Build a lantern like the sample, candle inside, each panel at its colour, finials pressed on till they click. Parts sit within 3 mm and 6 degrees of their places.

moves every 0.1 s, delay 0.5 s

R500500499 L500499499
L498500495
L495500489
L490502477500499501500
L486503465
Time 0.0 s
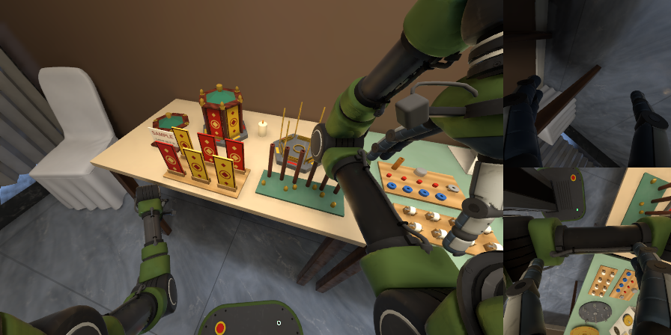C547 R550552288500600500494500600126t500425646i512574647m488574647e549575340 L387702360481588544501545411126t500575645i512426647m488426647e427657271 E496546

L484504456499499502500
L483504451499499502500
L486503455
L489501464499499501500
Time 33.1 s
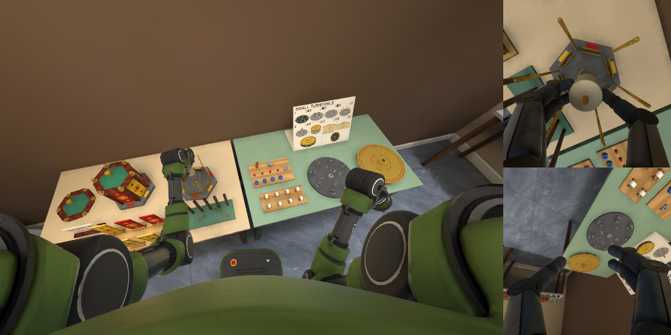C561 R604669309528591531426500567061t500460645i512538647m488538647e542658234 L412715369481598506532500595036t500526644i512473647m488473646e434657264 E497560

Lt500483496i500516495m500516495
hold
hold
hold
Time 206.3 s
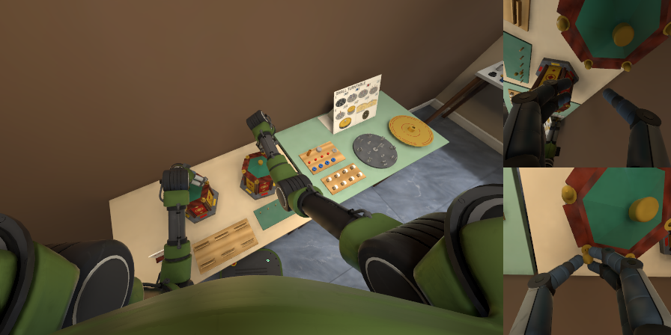C561 R513701393494600495420493441005t500487645i512511647m488507646e530638304 L435685342526591533421500561046t500532646i512469646m488469647e440658230 E497560

R500500499500500502500
R500500498500501503500
R500502498500501504500
R500503498
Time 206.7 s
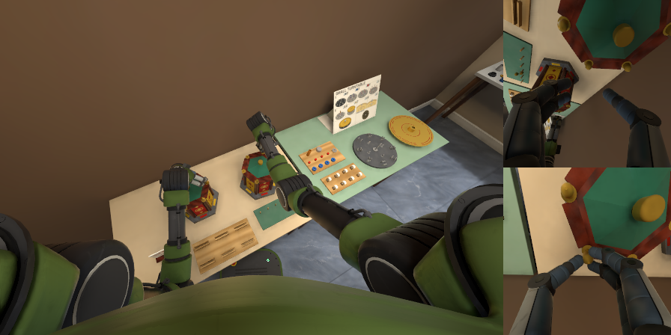C561 R513701394494600496420493441005t500487645i512511647m488507646e530639304 L435685343526591533421500561046t500532646i512469646m488469647e440658231 E497560

R501506499501500502500
R501507499i500491496m500495498
R501508499
R500508499
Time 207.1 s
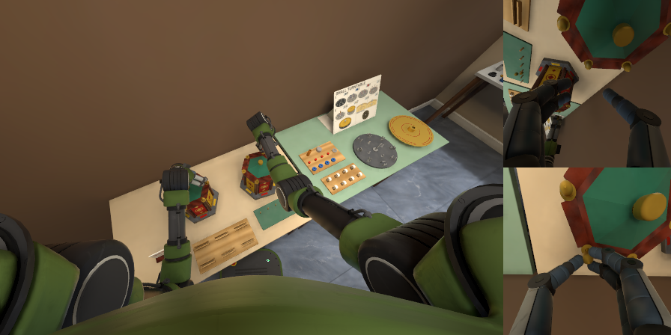C561 R513701394492600496420492441005t500487645i512511647m488507646e531639303 L435685343526591533421500561046t500532646i512469646m488469647e440658230 E497560

R500507499
R500506499500500500500
hold
R500502499
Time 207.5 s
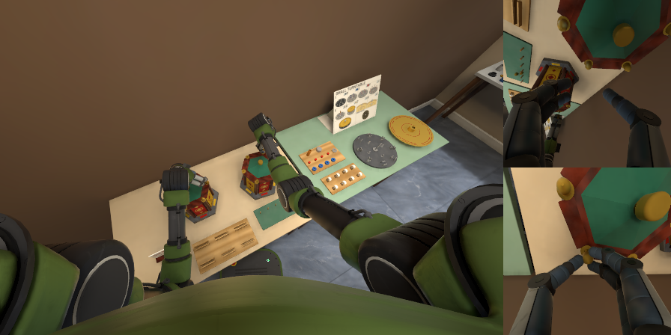C561 R513704394490599497420490441005t500487645i512510646m488507646e531639303 L435685343526591533421500561046t500532646i512469646m488469647e440658230 E497560

hold
hold
hold
R501500499t500504498i500496498m500498499
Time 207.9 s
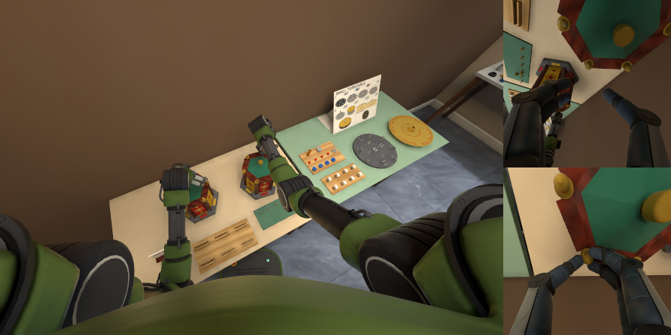C561 R513706394490599497420490441005t500487645i512510646m488507646e531639303 L435685343526591533421500561046t500532646i512469646m488469647e440659231 E497560

Rt500501500i500499500m500499500
R501501499t500498500i500501500m500502500
R501500499t500497500i500503500m500503500
R501495499500500497500t500496500i500504500m500504500
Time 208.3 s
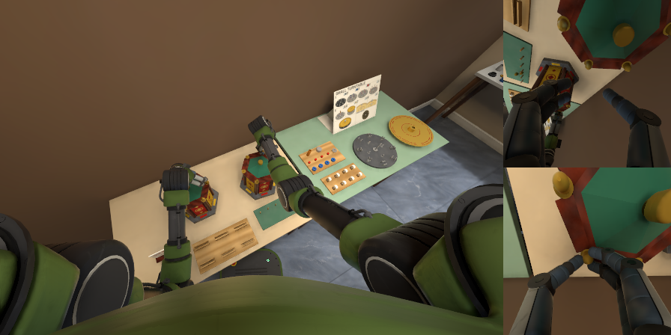C561 R513706394490599497420490441005t500487645i512510646m488507646e531639303 L435685343526591533421500561046t500532646i512469646m488469647e440658231 E497560

R502489499500500494500t500499500i500499500m500496500
R502486499t500510496i500492497m500492497
R501487499t500520491i500484494m500484493
Rt500525486i500480490m500481489
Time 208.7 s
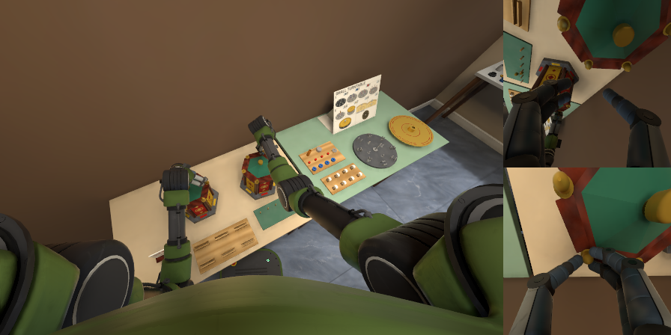C561 R513707394490599497420490441009t500485645i512512647m488509646e531639304 L435685343526591533421500561046t500532646i512469646m488469647e440658231 E497560

R501496499t500518490i500484492m500485492
R501502499t500514493i500489495
R501506499t500491507i500506505m500504504
R501510499t500492507i500504505
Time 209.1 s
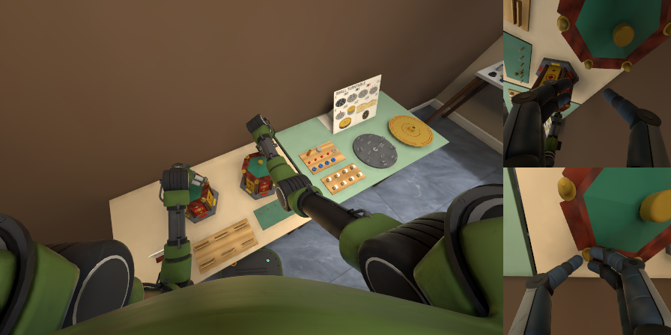C561 R513703394495600497419494441000t500492642i512507644m488503644e530639303 L435685343526591533421500561046t500532646i512469646m488469647e440658230 E497560

R501512499t500493505i500501503
R500513498t500501500i500500501m500498500
R500515498t500505498i500499500m500497499
Rt500506497
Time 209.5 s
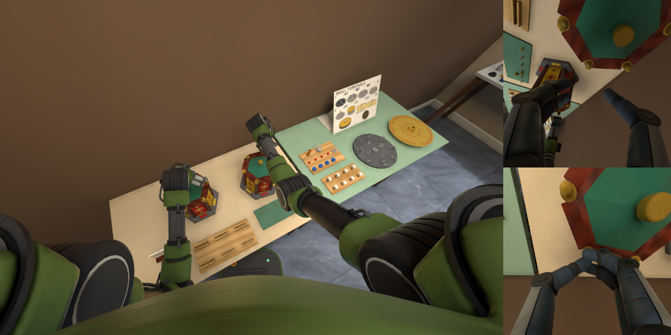C561 R513703394495600497419494441000t500497641i512503643m488501644e530639304 L435685343526591533421500561046t500532646i512469646m488469647e440658230 E497560

Rt500504498i500502501
Rm500500501
Ri500502502
hold
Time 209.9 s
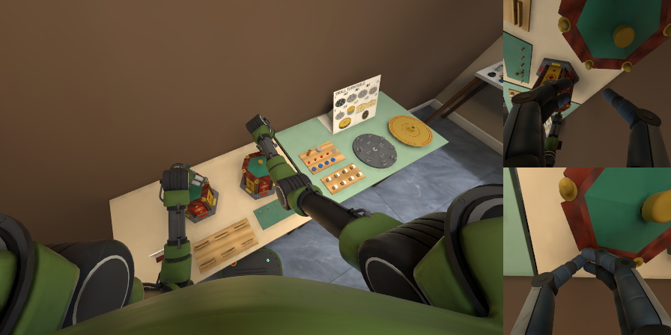C560 R513705395495600497419495441000t500491645i512500643m488500644e530638306 L435685343526591533421500561046t500532646i512469646m488469647e440659232 E497560

R501512498
R501507498t500502499i500504502m500502501
R501498498t500496500i500511503m500510502
R503483496t500489501i500519504m500517503
R506465492t500486501i500521504m500521503
R513456480500498500500i500520503m500520503
R525461466500497500500i500509501m500510501
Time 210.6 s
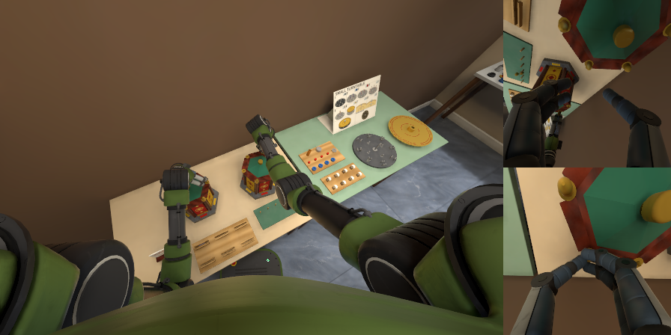C560 R513705396495600498419495441000t500491644i512500643m488500644e530638306 L435685344526591533421500561046t500532646i512469646m488469647e440659232 E497560

R535478454500495500500i500503500m500504500
R541493449499495500500
R543508448499494500500
R542518450499495500500
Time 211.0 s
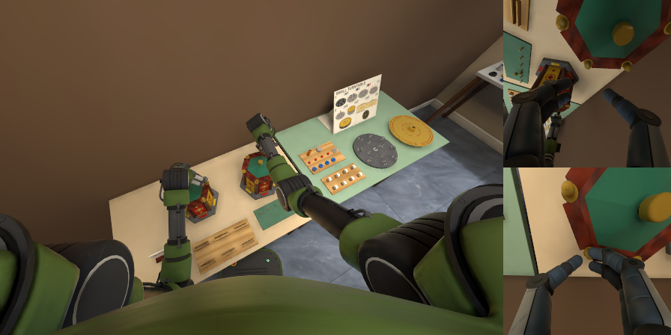C561 R514699393495600497419494441019t500480645i512517646m488516646e531641300 L435685342526591533421501561046t500532646i512469646m488469647e440658229 E497560

R540527452499495500500
R537533454499495500500
R535538455500495500500
R533541456500495500500
